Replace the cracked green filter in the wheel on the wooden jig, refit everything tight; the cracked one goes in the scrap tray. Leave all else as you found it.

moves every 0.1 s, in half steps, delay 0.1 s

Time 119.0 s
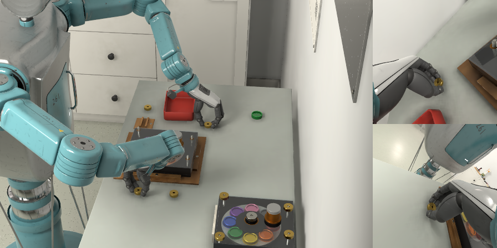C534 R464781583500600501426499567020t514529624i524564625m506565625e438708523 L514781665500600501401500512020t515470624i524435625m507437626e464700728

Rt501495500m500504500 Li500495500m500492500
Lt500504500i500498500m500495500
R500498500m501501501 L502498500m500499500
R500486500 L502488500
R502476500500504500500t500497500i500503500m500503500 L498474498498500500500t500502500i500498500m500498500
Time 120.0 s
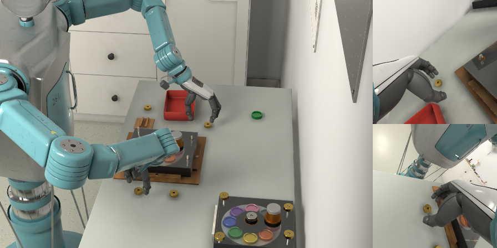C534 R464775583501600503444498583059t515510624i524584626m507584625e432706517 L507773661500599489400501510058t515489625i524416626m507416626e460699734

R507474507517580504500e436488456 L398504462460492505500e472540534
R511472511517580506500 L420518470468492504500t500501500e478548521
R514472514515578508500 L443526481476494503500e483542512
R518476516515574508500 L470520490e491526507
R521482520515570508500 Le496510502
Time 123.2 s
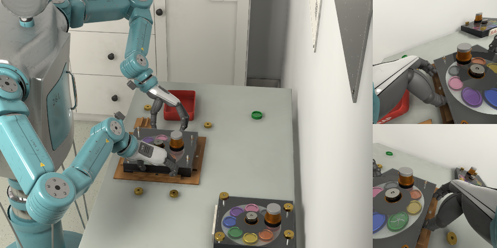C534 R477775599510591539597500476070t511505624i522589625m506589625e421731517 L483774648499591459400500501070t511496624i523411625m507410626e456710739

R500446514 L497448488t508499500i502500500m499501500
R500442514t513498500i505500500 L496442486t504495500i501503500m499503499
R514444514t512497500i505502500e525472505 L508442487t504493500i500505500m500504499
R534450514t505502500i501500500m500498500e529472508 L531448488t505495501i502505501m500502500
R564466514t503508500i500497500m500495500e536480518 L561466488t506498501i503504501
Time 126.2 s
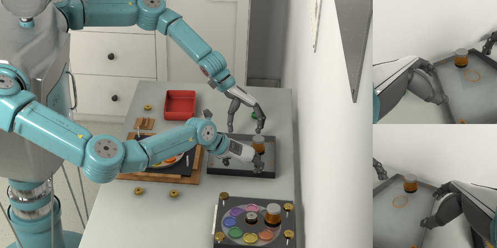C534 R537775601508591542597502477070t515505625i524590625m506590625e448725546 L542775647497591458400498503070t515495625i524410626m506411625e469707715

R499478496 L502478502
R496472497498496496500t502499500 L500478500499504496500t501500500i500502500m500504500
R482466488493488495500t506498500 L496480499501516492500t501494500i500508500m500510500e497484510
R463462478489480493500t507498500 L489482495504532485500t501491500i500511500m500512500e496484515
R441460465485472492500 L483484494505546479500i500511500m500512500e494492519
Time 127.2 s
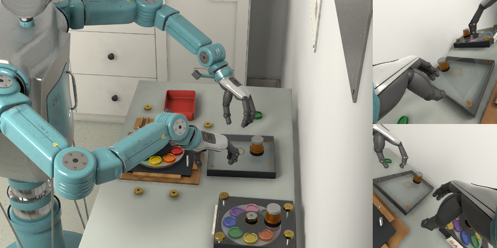C534 R514760586507596526598489515070t515504624i523590625m506590625e435717522 L535765644499594465421521557039t515481625i524427626m506428625e466707722

R395490439479452497500 L451484482507574475500t500498500
R393494437480450499500 L449488480509574475500t500497500
R395500439478450501500 L449490482509576475500
R395508439480450501500 L447490482507576477500
R406514445482454502500 L447492480507576479500e514498464
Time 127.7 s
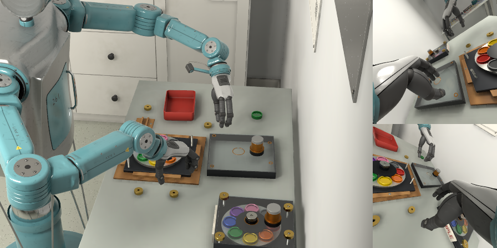C534 R487758570503600509583493556070t515504624i523590625m506590625e414709506 L523762640500596472478527594036t515479625i524428626m506428625e464716721

R428520457486464504500 L447494480507576479500e517490460
R454520472490476503500 L449494482508576481500
R478512487 L449496482508576483500
L449496480510576483500
R500502500 L449496480510576485500
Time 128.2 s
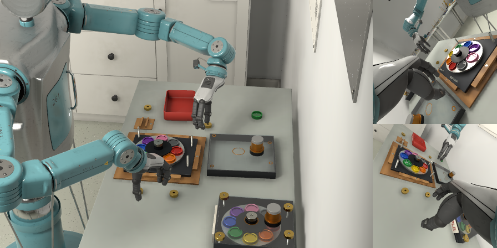C534 R474761561501600500568499574070t515504624i523590625m506590625e401706501 L509760635500598478547519586036t515479625i524428626m506428625e468715710

L449498482508576487500
L447500482508578487500e510478436
R500500500 L447500480508578487500e508470436
L449500480509576489500e504474435
L449502482509576491500e500484436
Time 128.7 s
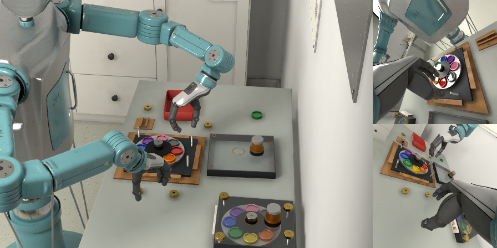C534 R474761561501600500568499573070t515504624i523590625m506590625e401706501 L495760631500599486593505536036t515479625i524428626m506428625e471710694

L447504482509578493500e496488436
L449506480509578493500
L451506482509576493500
L458508483509576495500e489486443
L464512486510578497500e487484443
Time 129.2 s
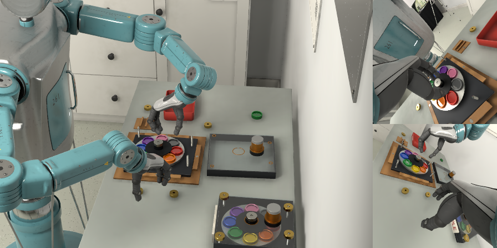C534 R474761561501600500568499573070t515504624i523590625m506590625e401706501 L482761626500600494594498467036t515479625i524428626m506428625e470707678

L472512489508570499500
L479512493506554499500
L485508496504536499500
L494506497502518500500
L498502498
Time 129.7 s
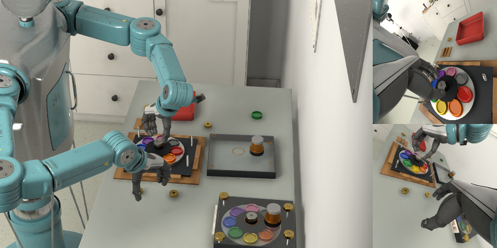C534 R474761561501600500568499573070t515504624i523590625m506590625e401706501 L477763624500600499568499427036t515479625i524428626m506428625e468705668

hold
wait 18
Lt500499500i500502500
L500508500t500497500m500501500
L500514498t500492498i499505499m500504499
L500520498t500497500i500502500m500501500
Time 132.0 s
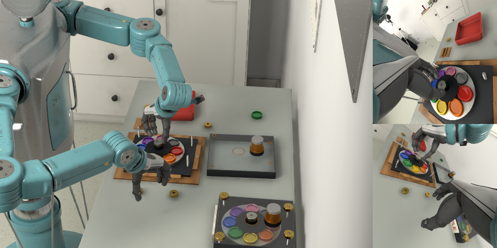C534 R474761561501600500568499573070t515504624i523590625m506590625e401706501 L476764624500600499567500425034t515478625i524429626m506428625e467706667

L500520500t500501500i500499500m500501500
L500518500i500499500
L500514500i500499500
hold
hold
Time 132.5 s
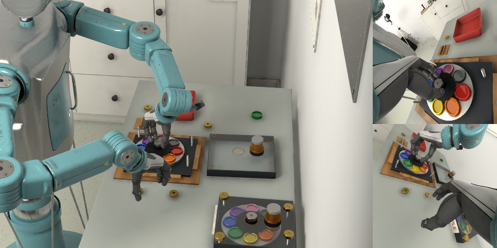C534 R474761561501600500568499573070t515504624i523590625m506590625e401706501 L476769624500600500567500426031t515476624i524430625m506430625e467708667

L500500500
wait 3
Li500501500
L500500500500498500500t500495500i500505500m500504500
hold
L500500500500498500500i500505500m500505500
L500500500500492500500t500501500i500505500m500505500
L500500500500454500500i500502500e506502515
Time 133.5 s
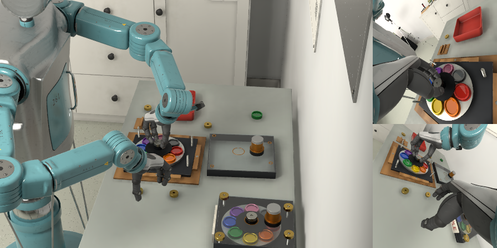C534 R474762561501600500568499573070t515504624i523590625m506590625e401706501 L476769624500600499567500426024t515473624i524435626m506434625e467709667

L500500500500414500500t501488497i499505498m500504498
L502500500500390500500t502475492i498511496m500509495
L500500498500384500500t504468487i497516494m499514493e519516586
L500500500500384500500t505473490i498515495m499511495
L500498500498384500500t509472489i497516494m499513495
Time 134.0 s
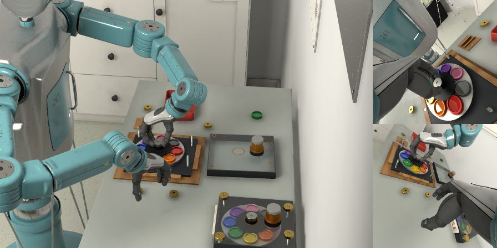C534 R474762561501600500568499573070t515504624i523590625m506590625e401706501 L476769624501600500599499490017t511469623i524437625m506438624e470711679

L500498500498384500500t512471488i497516494m499514494e502506615
L500500500500384500500t513472489i497515495
L500500500500386500500t510473490i497515495m500511496
L498500502498390500500t508474491i497515495m501508497e487480588
L498500502498402500500t506476491i497514495m501506497
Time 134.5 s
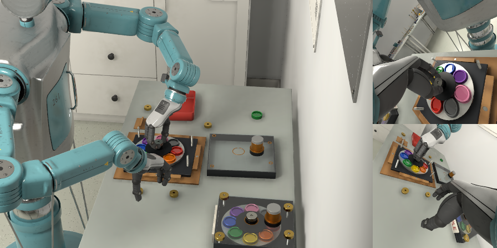C534 R474761561501600500568499573070t515504624i523590625m506590625e401706501 L477769624501600501567499574016t513470624i524437625m505440624e470713707

L496500501500414500500t506479493i498512496m500506497
L494502501500418500500t505481494i499511496m500505497e492494531
L494502499500418500500t505483495i499512496m500505498
L496500499500414500500m500504498
L498500498500412500500t506481494m500505498
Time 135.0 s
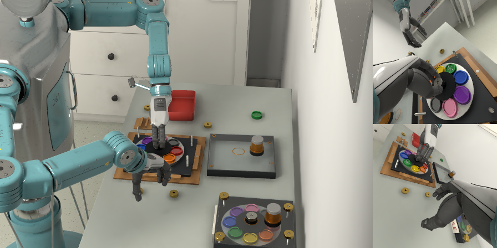C534 R474762561500600500568499573070t515504624i523590625m506590625e401706501 L477769624500600501483499599017t514470624i524437625m506439624e467709718

L498500496500408498500t506480493m500506497
L498500496500404498500t506478492i497513495m500507497
L497500494500396498500i497514495
L499500494500390498500t507477492e510532406
L499498494502386498500t503489497i499506498m500503499
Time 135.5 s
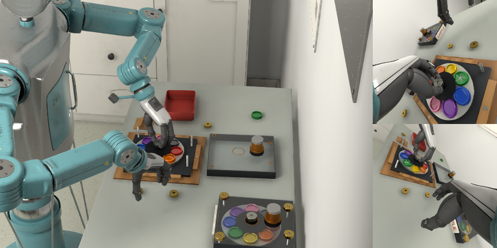C534 R474761562501600500568500573070t515504624i523590625m506590625e401706501 L476769624499600500415499553017t514470624i524437625m506439624e468719710

L499500494502384498500t500499500i501500500m500501500e504510385
L499500494502384498500t500499500e504478387
L501500496504384498500t502499500m500501500e506440390
L502498498504414498500t503499500i499499500m500500499e504436419
L502498498502460498500t503501499i499497500m500499499e503456459
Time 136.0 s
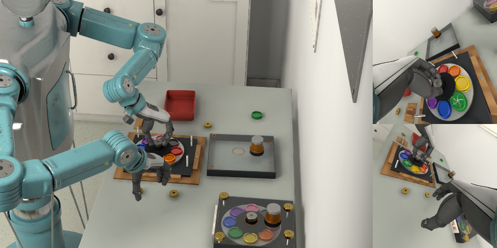C534 R474761561501600500568499573070t515504624i523590625m506590625e401706501 L476769624499600499411499454020t511472624i525437625m506437625e469716683

L502498498502518500500t503504500i499493500m500494500
L502496500502570500500t503505500i500495500m500494500e513462541
L502496502502602500500i500497500m500494500
L500498502500614500500t501501500m500498500e511452587
L500500500500616500500m500500501
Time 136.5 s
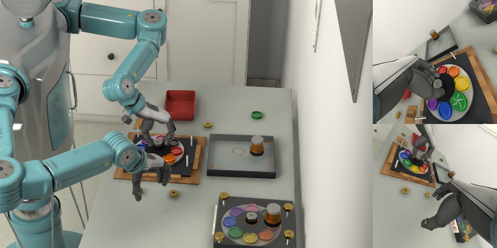C534 R474762561501600500568499573070t515504624i523590625m506590625e401706501 L476769624499600500405499468031t515476624i524431625m506431625e472706686

L500500500500614500500e496464597
L500500500500610500500
L500500502500606500500e487464574
L500502502500598500500
L502500502500592502500
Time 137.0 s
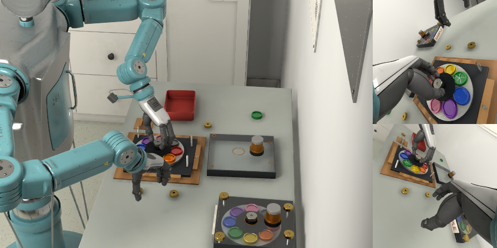C534 R474761561501600500568499573070t515504624i523590625m506590625e401706501 L476769624500600501429499571032t515477624i524430625m506430626e471696709

L502500500498578502500e494436497
L504498498498560500500
L504498498500546500500e498454470
L504500498500542500500e501496494
L502500500500548500500e505552522
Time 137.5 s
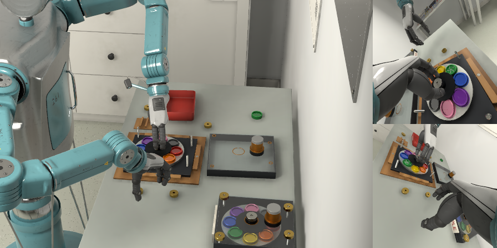C534 R474762561501600500568499573070t515504624i523590625m506590625e401706501 L476769624500600501485499599031t515477624i524430625m506430626e469682708

L500500500500556500500e506592530
L498502502500564500500
L500500500500578500500
L498500500500594500500
L498500498500608500500e509542424
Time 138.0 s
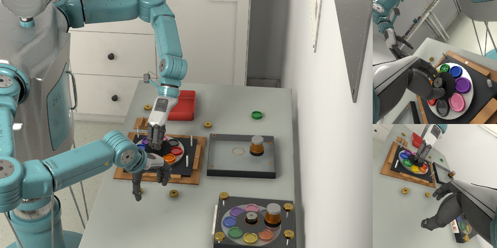C534 R474762561501600500568499573070t515504624i523590625m506590625e401706501 L477769624501600501530499595031t515477624i524430625m506430626e470700710

L500500500500614500500
L500500500500616500500e502510391
L500502500500616500500
L500500500502616498500
L500500500502618498500m500501500
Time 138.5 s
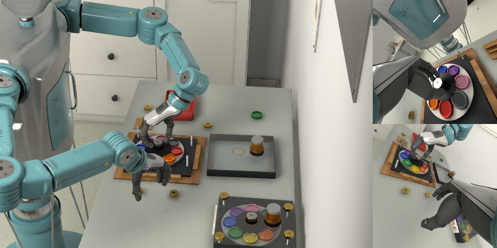C534 R474762561501600500568500573070t515504624i523590625m506590625e401706501 L476769624500600499596501529031t515477624i524430625m506430626e471707687

L502500500502618498500
L502504502501616496500t500492499i499504500m500504499
L502502502501586496500t500498500i500503500m500503500e487506459
L502500500502540498500t500497500i500505500m500505500
L502500500502510498500t500499500i500501500m500501500
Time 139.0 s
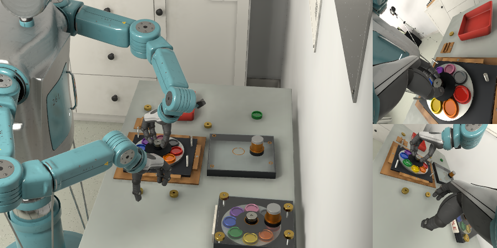C534 R474762561501600500568499573070t515504624i523590625m506590625e401706501 L476769624499600499571500429025t515473624i524433625m506433625e467707667

Lt501486496i499507498m500506497
Lt502474491i498512496m500512495
Lt503470489i498515495m499514494
Lt503472489m499514494
Lm499515494
Lt502475490i498512496m500513495
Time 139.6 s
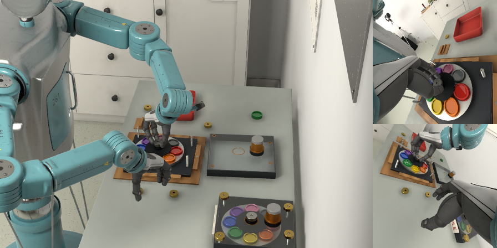C534 R474762561501600500568499573070t515504624i523590625m506590625e401706501 L476769624500600500567500426018t516469623i524437625m506436624e467708666

L500500500500492500500t501480493i498510497m500511496
L500500500500454500500t501483495i499508498m500509497
L500500500500414500500t501485495i499507498m500508497
L500500500500390500500t500487496i499507498m500507497e517516568
L500502500500386500500t500489497i499506499m500506498
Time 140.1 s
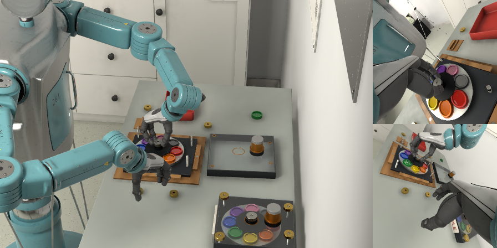C534 R474762561501600500568499573070t515504624i523590625m506590625e401706501 L476769624500600500591500459018t516469624i524437625m507435625e468710670

L500500500500384500500t500490498i499505499m499507498e517512603
L500500500498384500500
L500502500498384500500m500506498
L500502500500384500500t500491497i499504498e494502612
L500502498500386500500t500492497m500505498
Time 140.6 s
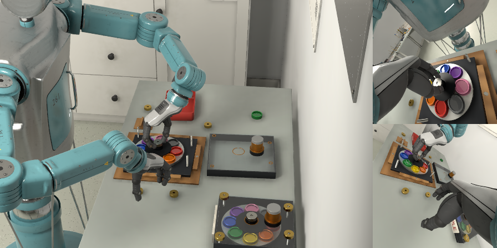C534 R474761562501600500568499573070t515504624i523590625m506590625e401706501 L476769624501600500581499559019t515470624i524437625m506436625e471714696

L502502500500392500500t501492498i499503499m500504498e488478584
L502502500498402500500t501489497i499504499m499505498
L502502500498412500500t501487497i499505499m499506498
L500500498498418500500m499507498e492494531
L500502498500416500500t501486496i499506498
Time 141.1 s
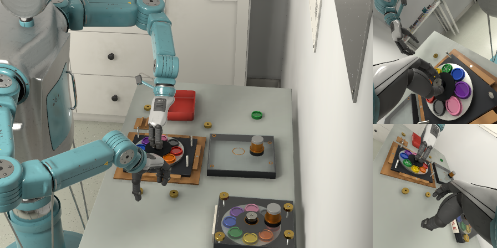C534 R473761561501600500568499573070t515504624i523590625m506590625e401706501 L476769624501600501506499600019t516470624i524437625m506436625e468708716

L500502498500414500500m500507498e493530505
L502500498500412500500
L502500498498406500500
L502500498498400500500
L502500498500396500500e509538428
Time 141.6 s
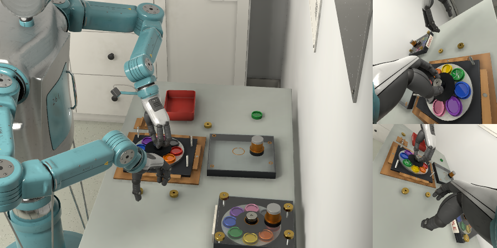C534 R474761561501600500568499573070t515504624i523590625m506590625e401706501 L476769624500600500433499574019t515470624i524437624m506436625e467715716

L502500498502390500500e512524406
L502500500502386498500
L502502500502384500500e502508389
L500502500502384500500e504476389
L500500500504384499500i499505499e508436390
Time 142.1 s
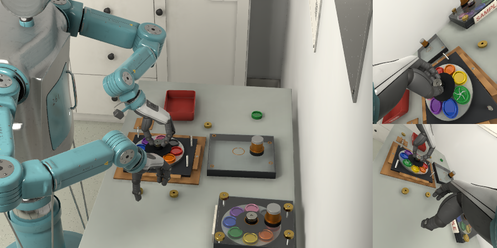C534 R474761561501600500568499573070t515504624i523590625m506590625e401706501 L476769624499600499401499484019t515470624i524438624m506436625e468722694

L500500500504412499500t501494499i499502500m500503499e506434419
L500500500502458500500t500501500i500501500m500501500e503454459
L500500500502518500500t500501500i500499500m500499500
L500498500502570502500t500502500i500498500m500499500
L500498500502602502500t500502500i500497500m500498500e515454571
